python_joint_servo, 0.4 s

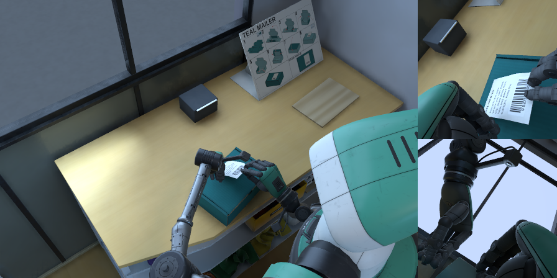R joints -31 27 -23 120 59 47 -54, 386 -175 144, 94 -8 -33, 33 -2 94, 0, tips 15 38 123, 21 50 125, 3 49 125, -13 47 122, -27 49 110. L joints 69 15 -79 88 62 -64 25, 444 -117 125, -21 3 -98, -63 76 16, 0, tips 13 -40 124, 22 -48 125, 4 -49 125, -13 -50 122, -28 -53 109. Torso joints 299. Base. Camera 52 463 1205, 38 -50 -78, -80 -60 0
right.servo_j([-0.535, 0.466, -0.408, 2.100, 1.021, 0.827, -0.948])
right.gripper.move(0.000)
right.move_thumb(0.015, 0.038, 0.123)
right.move_index(0.021, 0.050, 0.125)
right.move_middle(0.003, 0.049, 0.125)
right.move_ring(-0.013, 0.047, 0.122)
right.move_little(-0.027, 0.049, 0.110)
left.servo_j([1.207, 0.258, -1.381, 1.545, 1.085, -1.124, 0.429])
left.gripper.move(0.000)
left.move_thumb(0.013, -0.040, 0.124)
left.move_index(0.022, -0.048, 0.125)
left.move_middle(0.004, -0.049, 0.125)
left.move_ring(-0.013, -0.050, 0.122)
left.move_little(-0.028, -0.053, 0.109)
torso.move(0.299)
base.move(0.000, 0.000, 0.000)

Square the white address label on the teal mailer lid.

right.servo_j([-0.442, 0.477, -0.479, 1.922, 0.881, 1.006, -0.793])
right.move_thumb(0.016, 0.047, 0.120)
right.move_index(0.020, 0.045, 0.123)
right.move_middle(0.004, 0.045, 0.123)
right.move_ring(-0.013, 0.048, 0.122)
left.servo_j([1.242, 0.077, -1.355, 1.288, 1.198, -1.114, 0.175])
left.move_thumb(0.013, -0.043, 0.123)
left.move_index(0.022, -0.051, 0.125)
left.move_middle(0.004, -0.050, 0.125)
left.move_ring(-0.013, -0.051, 0.122)
